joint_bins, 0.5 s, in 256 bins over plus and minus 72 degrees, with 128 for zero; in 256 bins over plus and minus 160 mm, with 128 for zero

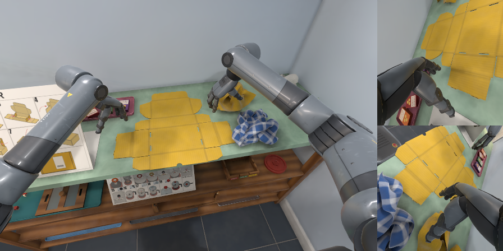R joints 52 46 -37 75 73 -84 -65, 671 -279 908, 18 -37 -91, 5 93 -37, 96, tips 17 -13 122, 29 106 123, 6 107 125, -18 107 121. L joints 43 37 -32 91 50 -85 -3, 640 183 907, -14 25 -96, -74 61 26, 96, tips 17 13 122, 29 -106 123, 6 -107 125, -18 -107 121. Torso joints 640. Base. Camera 128 -15 1395, 67 -13 -73, -19 -98 0

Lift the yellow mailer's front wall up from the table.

124 123 125 121 125 136 124 255 128 128 128 128 128 128 128 128 128 128 128 128 124 125 124 121 124 138 126 255 128 128 128 128 128 128 128 128 128 128 128 128 128 128 128 128
